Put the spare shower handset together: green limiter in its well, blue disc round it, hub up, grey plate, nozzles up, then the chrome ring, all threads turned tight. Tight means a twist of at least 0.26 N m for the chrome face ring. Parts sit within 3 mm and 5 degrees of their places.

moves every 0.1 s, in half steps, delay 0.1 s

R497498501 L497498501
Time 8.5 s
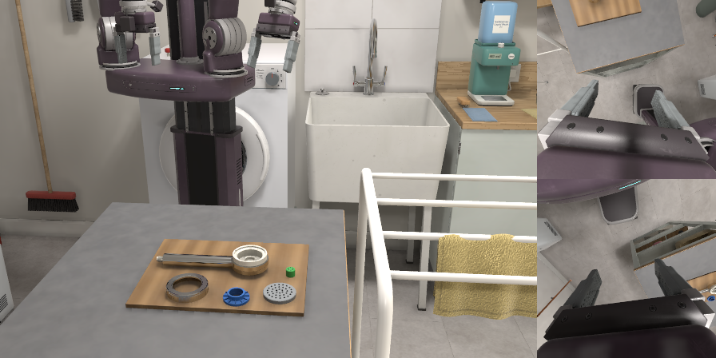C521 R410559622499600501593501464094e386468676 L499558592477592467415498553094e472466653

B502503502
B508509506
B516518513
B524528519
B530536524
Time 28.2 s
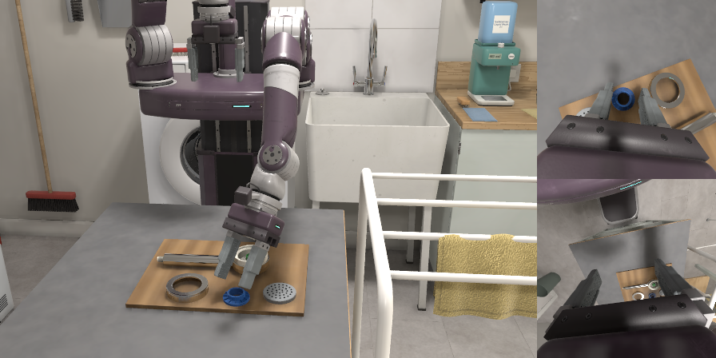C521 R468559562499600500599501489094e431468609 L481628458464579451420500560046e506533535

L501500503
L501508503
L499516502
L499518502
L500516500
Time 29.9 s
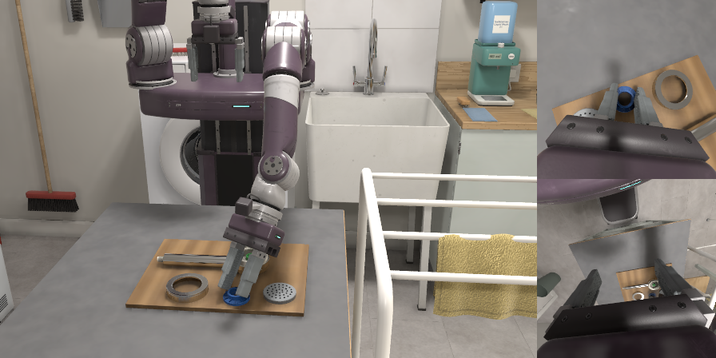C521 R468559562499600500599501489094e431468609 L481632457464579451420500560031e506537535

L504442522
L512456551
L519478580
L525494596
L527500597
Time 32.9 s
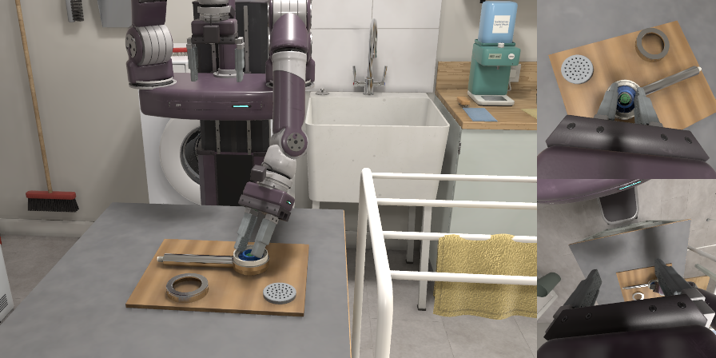C521 R468559562499600500599501489094e431468609 L487628484464580451419500559031e510522548

L499500502
hold
hold
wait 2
L500488500
L502476497498500499512
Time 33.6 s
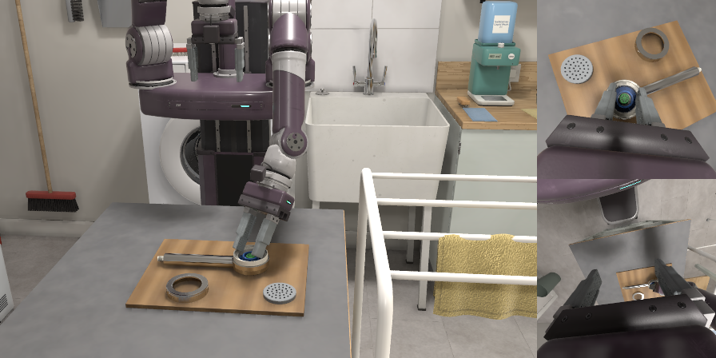C521 R468559562499600500599501489094e431468609 L487628484464580451419500559035e509522548

L514470478498496499500
L527470453500492500528
L541480431502490501500
L548494421500488500539
L545510424500488500500
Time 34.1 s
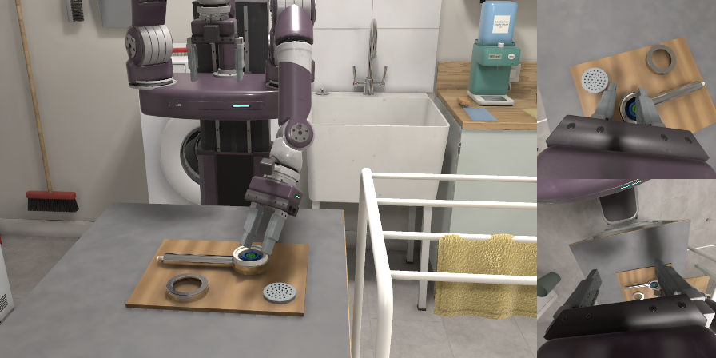C521 R468559562499600500599501489094e431468609 L493622474466580450417500555036e512520544

L538520436500490500500
L524522461498494499500
L509518482
L502510494
hold
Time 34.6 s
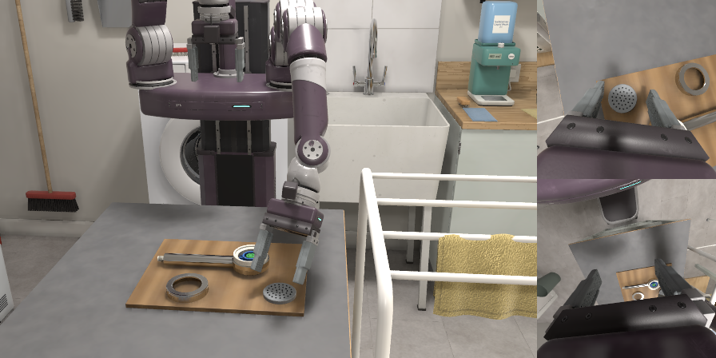C521 R468559562499600500599501489094e431468609 L501628460470580448413499550075e516529537

hold
hold
L498504503
L498512503
L499520502
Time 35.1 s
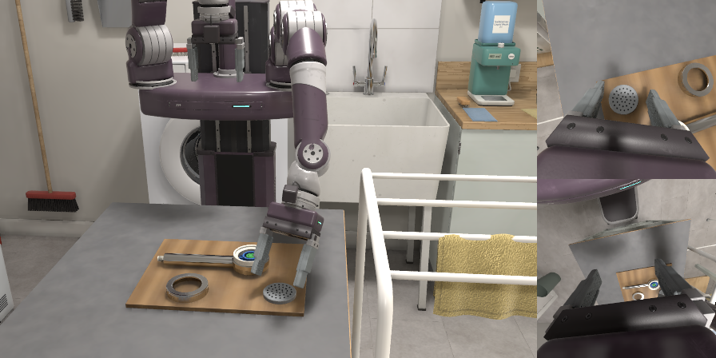C521 R468559562499600500599501489094e431468609 L501629460470580448413500549075e516530537

L499524502
L501520503
L499514504
L498506503
hold
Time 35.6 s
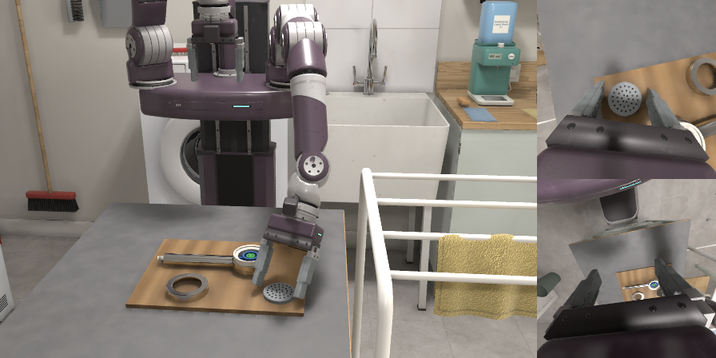C521 R468559562499600500599501489094e431468609 L501635460470580448413500549075e516536536

L499498502
L499498502500500500476
hold
hold
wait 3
L499488502
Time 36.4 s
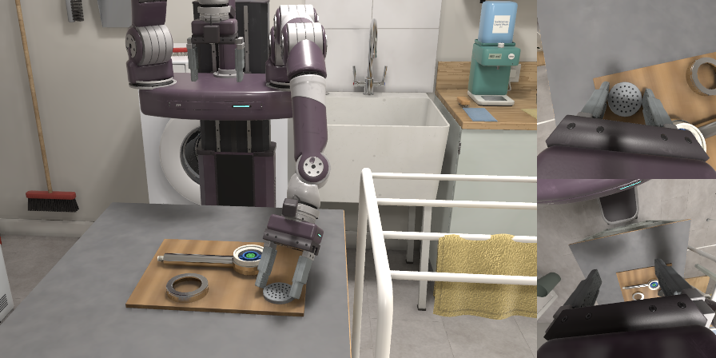C521 R468559562499600500599501489094e431468609 L501635460470580448413500549059e516536536

L498474503
L498454506
L494444516
L483454544500504500500
L473472573500510500500
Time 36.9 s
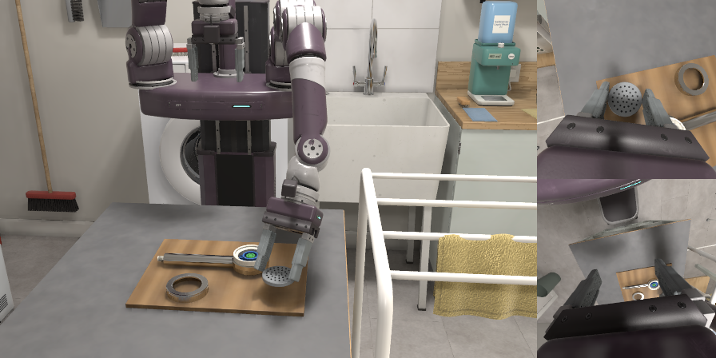C521 R468559562499600501599501489094e431468609 L500625462470580447413500549059e516528538

L467488589500512500500
L466498590503512499500
L470502581503510499500
L474504572502508501500
L480504552500506500500
